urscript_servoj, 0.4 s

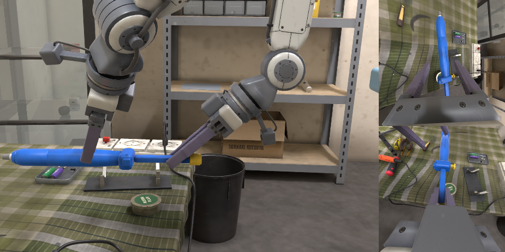R joints -22 47 127 21 -42 -3, 767 -51 539, 74 4 -67, 6 -100 0, 15. L joints -7 56 75 54 33 154, 900 -4 587, 37 -49 -79, 5 -84 54, 65. Torso joints 387. Camera 696 609 780, 6 -96 -26, -100 -7 1
servoj([-0.3817, 0.8122, 2.2193, 0.3590, -0.7330, -0.0539]) # right
rq_move(209) # right
servoj([-0.1305, 0.9719, 1.3139, 0.9504, 0.5692, 2.6838]) # left
rq_move(48) # left
set_torso([0.387])

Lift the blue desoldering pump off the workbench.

servoj([-0.4319, 0.7740, 2.3169, 0.3898, -0.7907, -0.0288]) # right
rq_move(255) # right
servoj([-0.1400, 0.9741, 1.3145, 0.9529, 0.5590, 2.6935]) # left
